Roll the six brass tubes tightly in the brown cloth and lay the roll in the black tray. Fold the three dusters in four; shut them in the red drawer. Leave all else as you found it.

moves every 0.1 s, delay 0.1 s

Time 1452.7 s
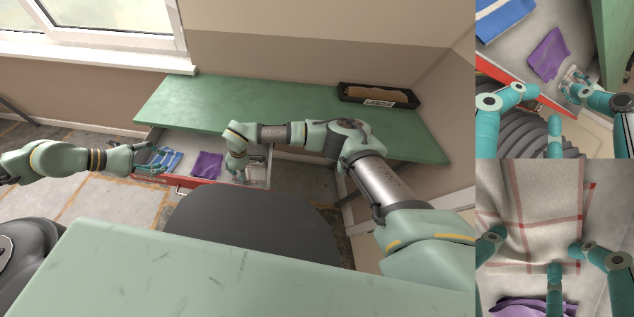C556 R501649334500600500443500418054t500432647i523513646m490505646e568576316 L435614325564567539514441580041t500528647i525486646m476486646e357550250 E510556

hold
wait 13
R501494500t500518501i514509501m486508502
R502484500t500522499i527516500m457525498
R504470500500499500500t500521498i531519498m451529495
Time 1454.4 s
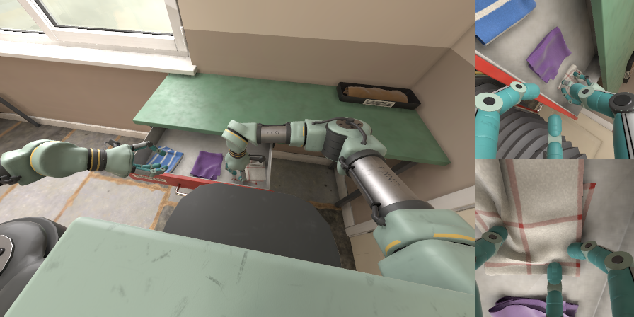C556 R501649334500600500443500418054t500435647i524513646m489506646e567576317 L435614325564567539514441580041t500528647i525486646m476486646e357550250 E510556

R506457500500497501500t500504499i521513498m470517497
R511450500500495500500t500496500i504503499m493504499
R516448499500492500500i496497501m506497502
R521449499500491500500i494496501
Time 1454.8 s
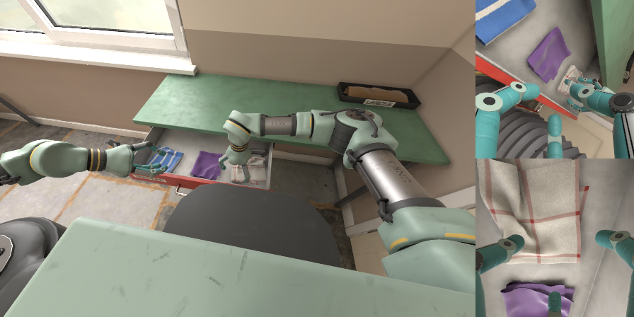C556 R503639334500600500445500417096t500451646i551530645m448530645e570568318 L435614325564567538514441580041t500528647i525486646m476486646e357550250 E510556

R525451498500489500500m504498501
R529455497501489501500t500499500
R534460497501488502500
R541469495502488503500
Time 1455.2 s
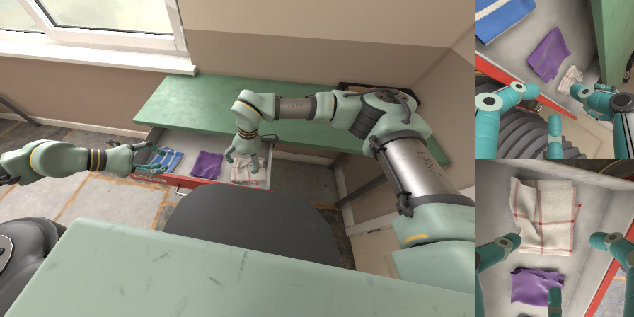C556 R510623334500600500454500411089t500448646i546527646m454527646e578557318 L435614325564567539513441580041t500528647i525486646m476486646e357550250 E510556

R546476494503488504500
R550481492504488505500
R552483492504488505500
R553484491504488505500
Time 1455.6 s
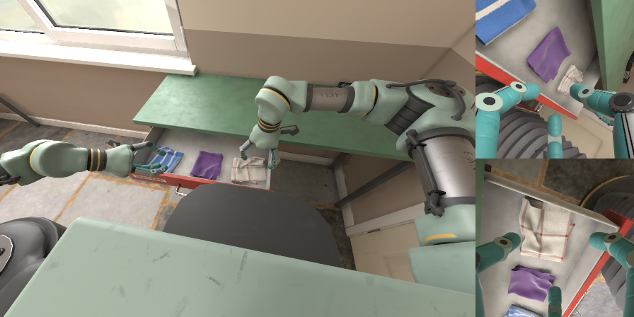C556 R523615333496600503466502406089t500448646i546526646m455527646e593550313 L435614325564567538513441580041t500528647i525486646m476486646e357550250 E510556

R552485492504488505500
R545487493503490505500
R536489494503492504500
R523493496
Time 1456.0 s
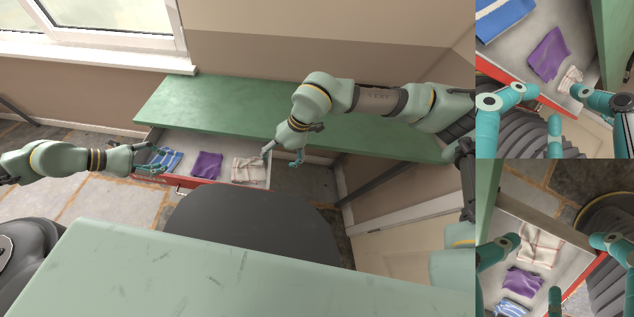C556 R538610331489599507478504402089t500448646i546526646m455527646e610548303 L435614325564567539514441580041t500528647i525486646m476486646e357550250 E510556

hold
hold
hold
hold
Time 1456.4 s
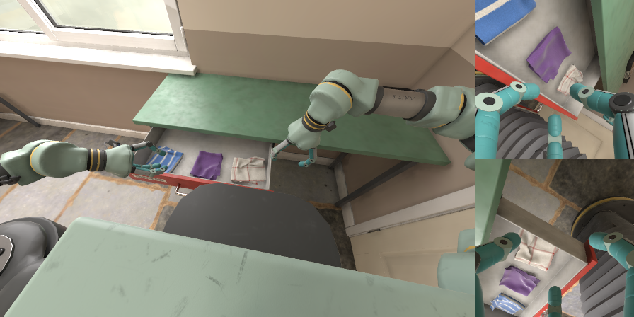C556 R544609330487599508482505402089t500448646i546526646m455527646e616548298 L435614325564567539513441580041t500528647i525486646m476486646e357550250 E510556

hold
L497500495499500501500t500491500i493504500m506504500
L492502490498499502500t500488500i490506500m509506500
L484506482496499503500t500487500i490506500m510506500
L479508477495498504500t500494500i495503500m509505500
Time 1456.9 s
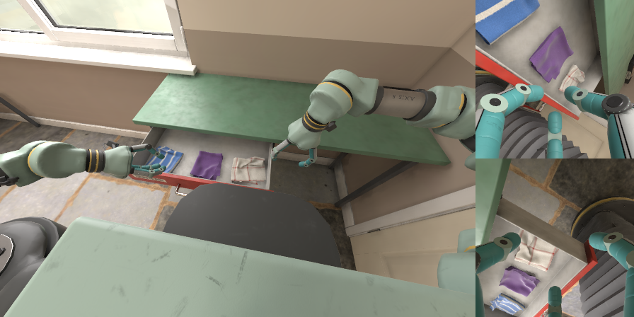C556 R544609330487599508482505402089t500448646i546526646m455527646e616547298 L434615323563568538514442581026t500520647i519489647m481489646e357550249 E510556

L476509473494498504500t500496500i495503500m504502500e501495472
L475510472493498505500t500497499i496502499m503501499e502496473
L477513474493498504500t500489495i487508493m511506494
L480517478494498504500t500499500i499501500m501501500
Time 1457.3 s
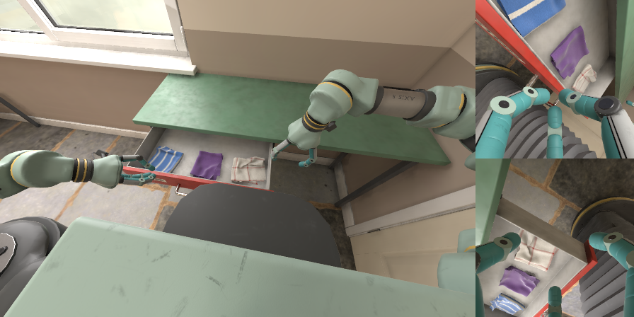C556 R544609330487599508482505402089t500448646i546526646m455527646e616547298 L426618315559573535514448584012t500513646i513493646m487493646e357548241 E510556

L486524484t500502501
L492531490
L497536495499500501500
L499538498
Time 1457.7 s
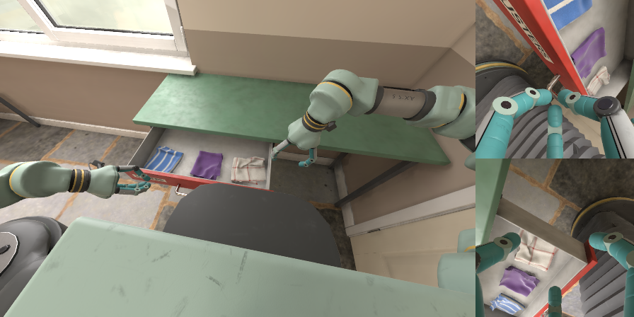C556 R544609330487599508482505402089t500448646i546526646m455527646e616547298 L422626311556576532514452587010t500513646i512494646m489494646e358547237 E510556

L500539499
L500538499
L500533499
L500526499
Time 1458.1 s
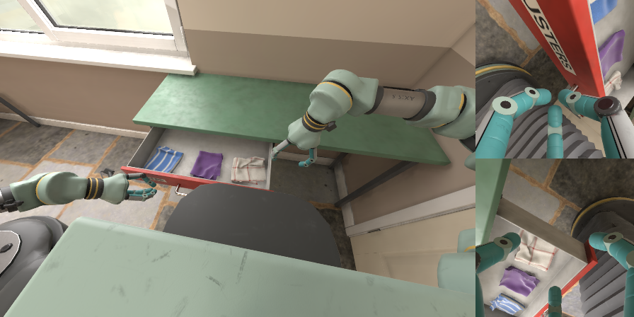C556 R544609330487599508482505402089t500448646i546526646m455527646e616547298 L421639311556576532515453587011t500514647i512493647m488494646e357549245 E510556

L500516499
hold
hold
hold
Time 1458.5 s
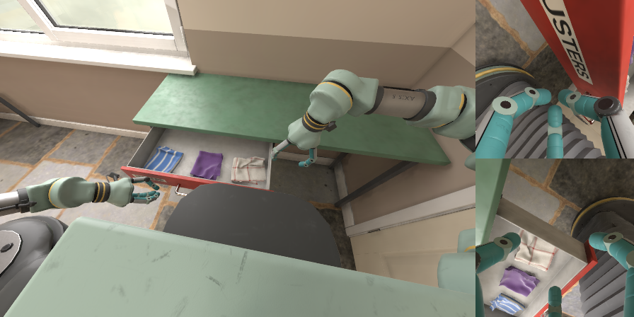C556 R544609330487599508482505402089t500448646i546526646m455527646e616547298 L421644311556576532515453587011t500514647i512493647m488494646e357551251 E510556

hold
L501499504501500500500
L502499510502500500500
L504500519503500500500
L506500526504500500500
L507501530505499500500
